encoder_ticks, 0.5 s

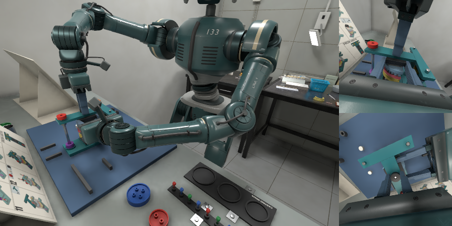R joints 110 32 -115 86 -72 77 66, 519 -174 999, 0 0 -100, 30 95 0, 25. L joints 57 6 -61 56 128 -57 95, 522 -145 966, -13 -98 -17, -99 13 -1, 51. Torso joints 406. Base. Camera 759 342 1249, -72 -52 -46, -60 80 3
3300,2417,734,3031,1230,2928,2796,25,2692,2117,1356,2684,3501,1401,3134,51,406,0,0,2048

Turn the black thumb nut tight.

3351,2392,652,3031,1288,2878,3507,0,2692,2117,1356,2683,3500,1402,3134,42,407,0,0,2048
